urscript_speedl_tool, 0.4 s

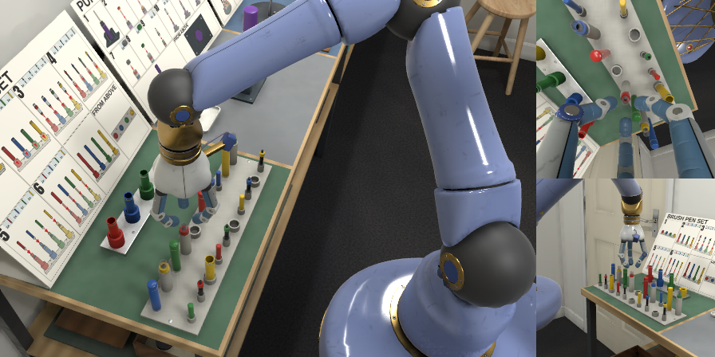R -89 680 509, -1 100 1, 21 2 -98, 26, tips 0 -21 147, 18 11 147, -18 10 147. Base. Camera 801, 6 75 66, 100 -7 0

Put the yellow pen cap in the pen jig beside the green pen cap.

speedl(in_tool([0.067, 0.142, 0.082, 0.00, 0.00, 0.00]), a=5)
rq_move(208)
set_thumb([0.000, 0.000, 0.000])
set_index([0.000, 0.000, 0.000])
set_middle([0.000, 0.000, 0.000])
set_base([0.000, 0.000, 0.000])
